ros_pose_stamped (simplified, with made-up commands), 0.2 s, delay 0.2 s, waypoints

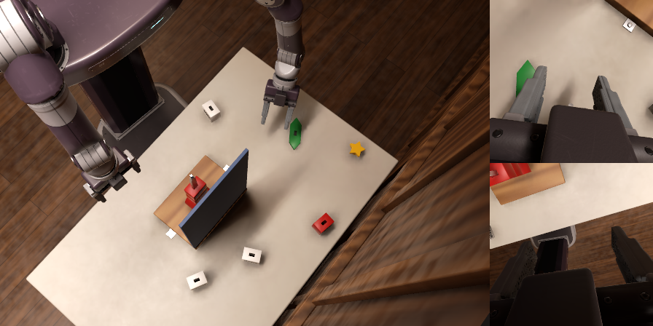R 359 -247 356, 0 1 -100, 0 -100 -1, 94. L 445 214 105, 33 -51 -80, -84 -54 1, 59. Base. Camera 775 -249 1487, -21 21 -96, 69 72 1
right_pose: {position: {x: 0.3592, y: -0.2469, z: 0.3562}, orientation: {x: -1.000, y: 0.000, z: 0.000, w: 0.003}}
right_gripper: {position: 0.0940}
left_pose: {position: {x: 0.4454, y: 0.2136, z: 0.1049}, orientation: {x: 0.833, y: -0.451, z: 0.280, w: 0.155}}
left_gripper: {position: 0.0589}
base: {forward: 0.0000, left: 0.0000, turn_left: 0.000}

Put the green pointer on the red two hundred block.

right_pose: {position: {x: 0.3593, y: -0.2467, z: 0.3558}, orientation: {x: -1.000, y: 0.000, z: 0.000, w: 0.000}}
left_pose: {position: {x: 0.4576, y: 0.2917, z: 0.0799}, orientation: {x: 0.863, y: -0.405, z: 0.273, w: 0.131}}
left_gripper: {position: 0.0606}
